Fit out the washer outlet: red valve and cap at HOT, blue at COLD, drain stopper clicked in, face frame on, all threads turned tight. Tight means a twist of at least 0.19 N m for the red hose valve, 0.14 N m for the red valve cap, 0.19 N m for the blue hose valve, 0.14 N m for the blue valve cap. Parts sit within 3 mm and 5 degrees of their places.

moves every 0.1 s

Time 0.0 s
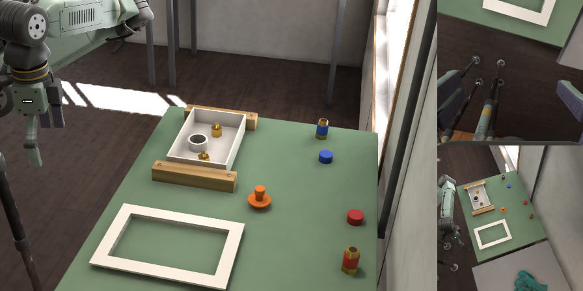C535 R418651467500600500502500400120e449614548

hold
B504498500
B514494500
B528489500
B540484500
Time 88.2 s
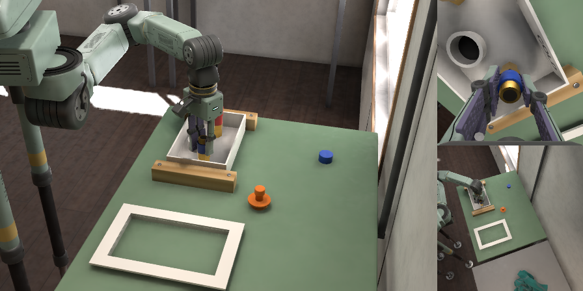C535 R492691527500600500559500420029e438643599

R500500500500559500500e501503500
R500500500500559500500e501499499
R500500500500559500500
R501500500500560500500e505513500
R501500500500556500500
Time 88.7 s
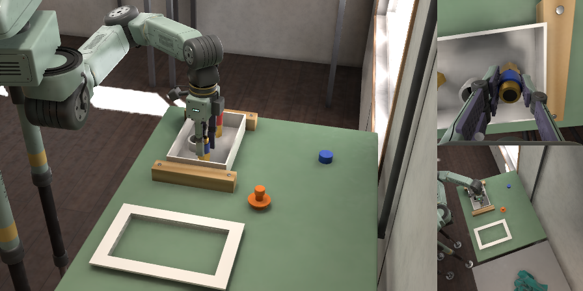C535 R492691527500600500453500412029e439646599

R501500500500534500500
hold
hold
R501500500500500500500
hold
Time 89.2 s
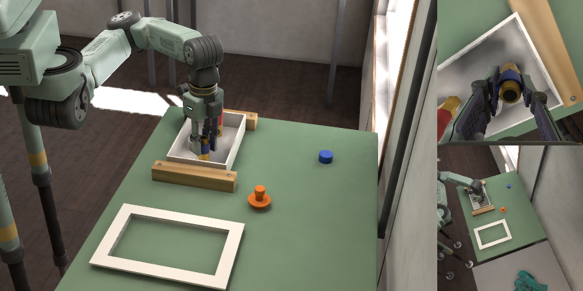C535 R492691527500600500429500430029e440649599

R501500500500499500511
R501500500500494500500
R500500500500487500500
R499500500500469500500
R499500500500450500500
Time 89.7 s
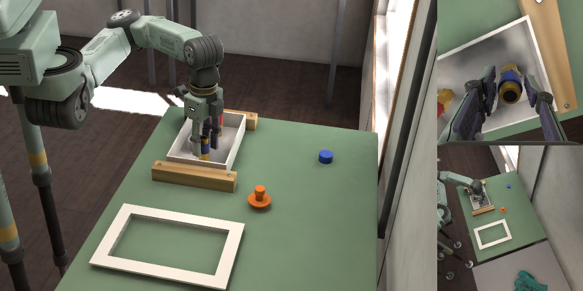C535 R492691527500600500448500415040e439647599

R500500500500442500500
R500500500500442500500
R500500500500441500500e493477498
R500500500500442500500
R500500500500442500500
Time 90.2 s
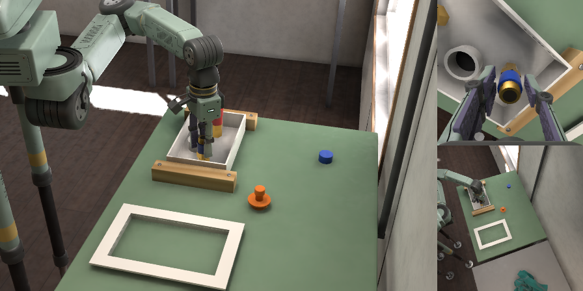C535 R492691527500600500553500415040e436635598

R500500500500440500500
R500500500500440500500
R500499500500441500500
R500500500500442499500e496491498
R500500500500441499500e497495499
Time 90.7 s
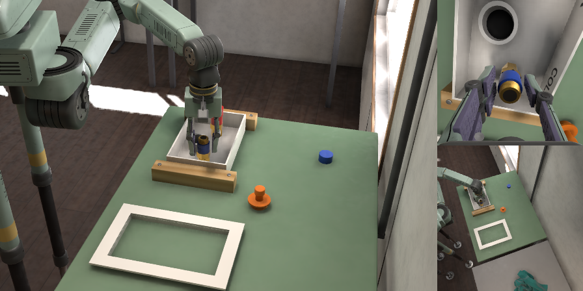C535 R492691527500600500599500512040e433625596

R500500500499441500500e499503501
R500500501500442500500e499498499
R501500500500442500500e501501500
R500500500500441500500e501502500
R500500500500442500500e501503501
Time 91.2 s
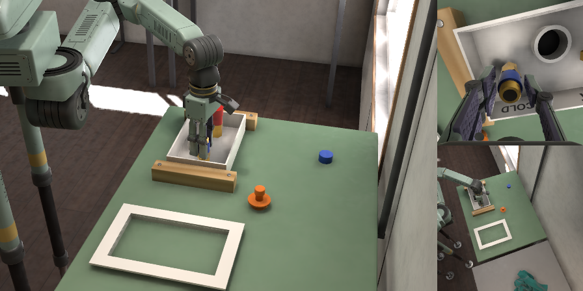C535 R492691527500600500533500594040e433625596

R500500500500441500500e500499500
R500500500500441500500e500500500
R500500500500441500500e500498499
R500500500500442500500e500500500
R500500500500446500460
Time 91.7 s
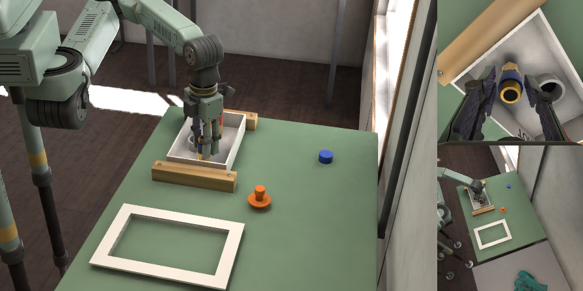C535 R492691527500600500430500571040e433624596

R500500500500470500500e499494498
R500499500500500500500
R500500500500530500500
R500500500500550500500
R500500500500557500500
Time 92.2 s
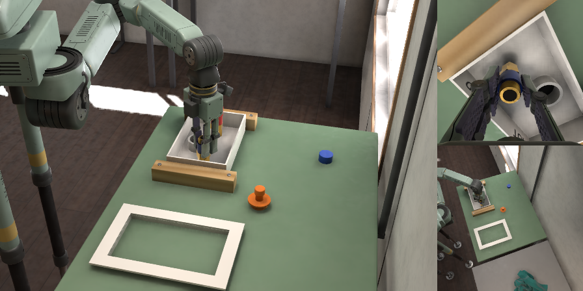C535 R492691527500600500441500581030e434628597

R500500500500558500500
R500500500500559500500e508527504
R500500500500559500500
R500500500500558500500
R500500500500559500500
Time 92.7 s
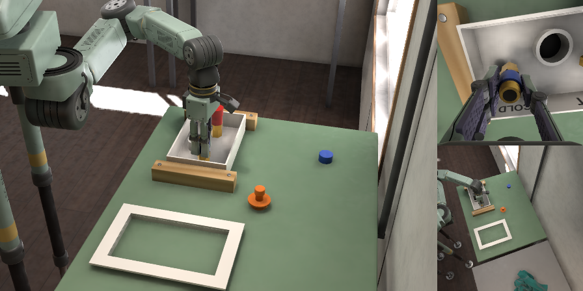C535 R492691527500600500547500588029e437641599

R500500500500559500500e503511501
R500500500500559500500e500500500
R500500500500558500500e500500500
R500500500500558500500e499497500
R500500500500559500500
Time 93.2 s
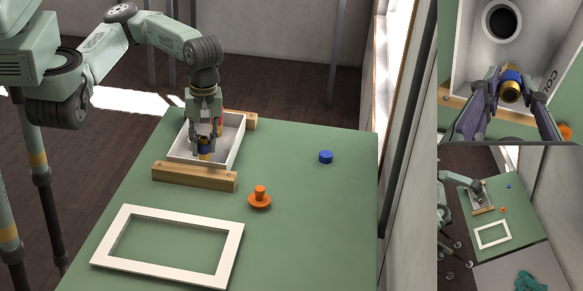C535 R492691527500600500600500496029e438643599

R500500500500558500500e500500500
R500500500500559500500e498497501
R500500500500559500500
R500500500500559500500e500499500
R500500500500558500500e499496500
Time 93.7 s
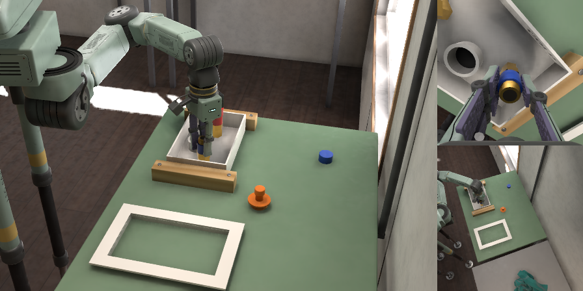C535 R492691527500600500540500409029e438644599

R500500500500559500500e499500501
R501500500500559500500e500498500
R501500500500560500500
R501500500500555500500
R501501500500536500500
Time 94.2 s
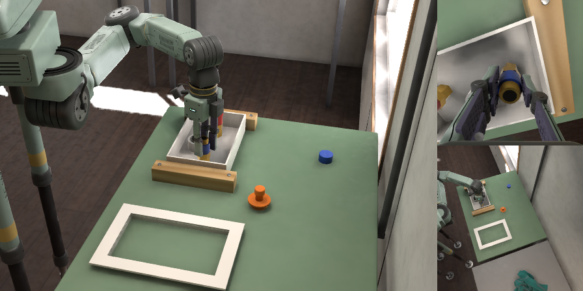C535 R492691527500600500438500421030e439646599

hold
R500501500500504500500
hold
hold
R501501500500502500514
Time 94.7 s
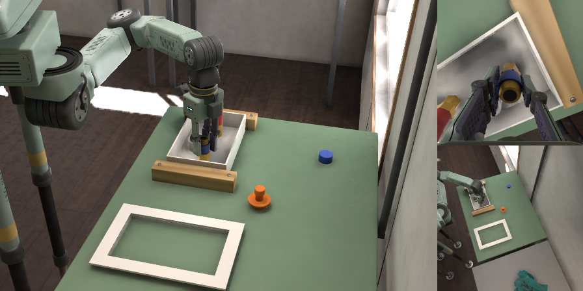C535 R492691527499600500430500429029e440647599

hold
R500500500
hold
hold
hold
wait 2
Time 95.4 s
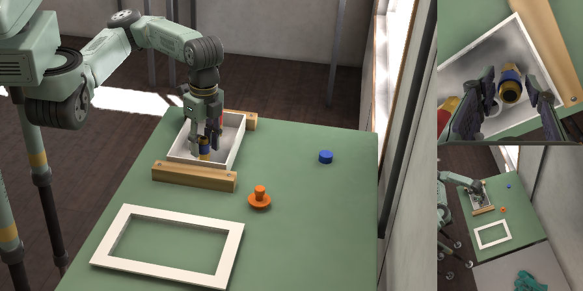C535 R492691527499600500429500430043e440647599

R500493500500491500500
R501484500500480499500e497482499
R504473501500467500500e496471498
R509468501499457500518e498465494
R521476501500453500500
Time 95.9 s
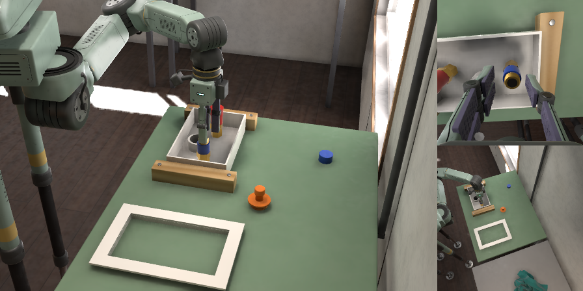C535 R494680528500600500469500405044e439636597

R534488503500452500500
R548496504500451500500
R556500506500452500500
R560500506500451499500
R561501506500451499500
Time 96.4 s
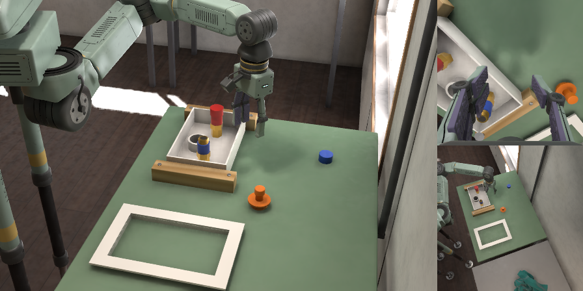C535 R523677530499600499564500424061e452624589

R560505505500452499500
R562511506501451499500
R561521506501451499500
R560529506501451499500
R555534505501451499500
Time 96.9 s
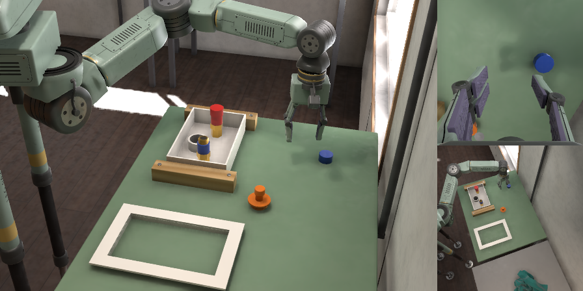C535 R556687534498600499600502507061e473625574

R547532504501454498500
R534524503501464498500
R521516502501475499500
R510509501500487499500
hold
